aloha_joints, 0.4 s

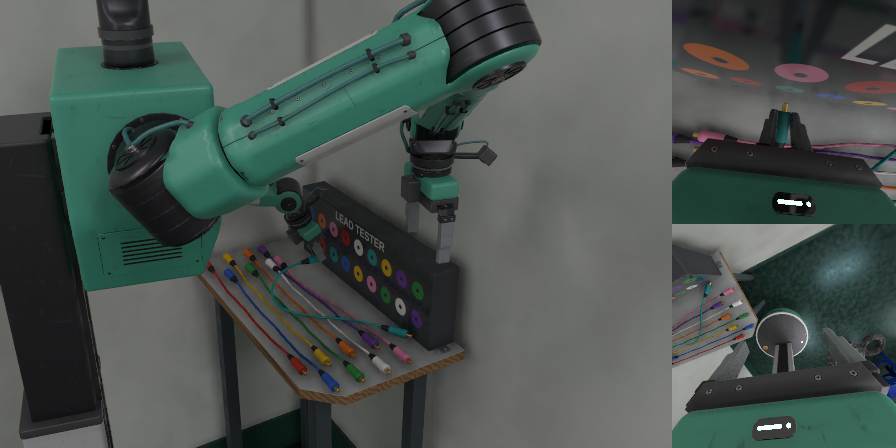R joints 124 26 -128 117 -69 59 -106, 489 -108 1220, 0 0 -100, 0 -100 0, 110. L joints -9 50 -9 93 37 -54 25, 493 541 871, 41 10 -91, 22 -98 -1, 19. Torso joints 859. Base. Camera 21 -1059 1738, 28 86 -42, 95 -31 0
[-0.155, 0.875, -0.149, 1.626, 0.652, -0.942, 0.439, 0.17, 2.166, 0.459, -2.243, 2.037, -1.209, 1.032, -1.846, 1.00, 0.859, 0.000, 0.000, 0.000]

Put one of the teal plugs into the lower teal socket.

[-0.098, 0.866, -0.172, 1.583, 0.678, -0.948, 0.402, 0.00, 2.166, 0.459, -2.243, 2.037, -1.209, 1.032, -1.847, 1.00, 0.859, 0.000, 0.000, 0.000]
